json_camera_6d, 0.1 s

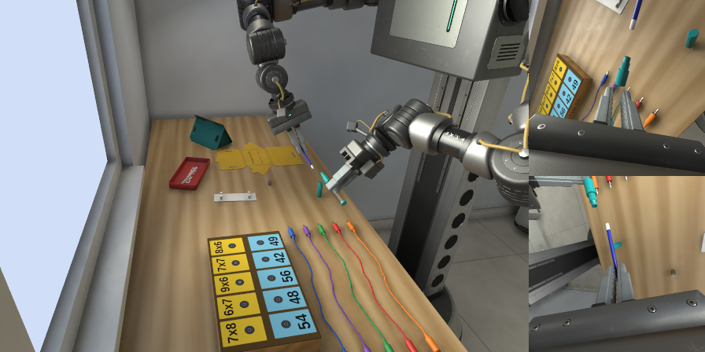R 103 -78 1022, 41 82 40, -90 43 2, 5. L 173 26 917, -66 68 31, 66 33 68, 13. Base. Camera 1323, 3 -88 -48
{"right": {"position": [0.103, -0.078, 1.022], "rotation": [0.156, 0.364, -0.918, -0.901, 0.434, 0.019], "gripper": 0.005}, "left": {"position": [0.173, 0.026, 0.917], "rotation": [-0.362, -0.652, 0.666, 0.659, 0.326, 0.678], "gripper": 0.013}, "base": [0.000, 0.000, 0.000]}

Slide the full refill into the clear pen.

{"right": {"position": [0.113, -0.072, 1.012], "rotation": [0.196, 0.335, -0.922, -0.880, 0.474, -0.014], "gripper": 0.005}, "left": {"position": [0.173, 0.026, 0.917], "rotation": [-0.362, -0.652, 0.666, 0.659, 0.326, 0.678], "gripper": 0.000}, "base": [0.000, 0.000, 0.000]}
